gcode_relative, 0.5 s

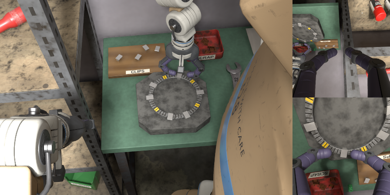R 230 -356 73, 0 0 -100, 100 4 0, 32, tips 0 -25 132, 0 23 131. L 420 -32 290, 15 -54 -83, 97 26 0, 14, tips 0 15 146, 0 -15 147. Base. Camera 168 264 896, 15 -53 -83, -98 -19 -6

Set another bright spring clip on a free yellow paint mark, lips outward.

T1 G91 G1 X75.7 Y-75.8 Z0.8 A-0.1 B-0.2 C-25.4 S30.8
T1 M100 (thumb) 0.0 0.1 -1.0
T2 G91 G1 X0.0 Y0.0 Z0.0 A0.0 B0.0 C0.0 S14.2
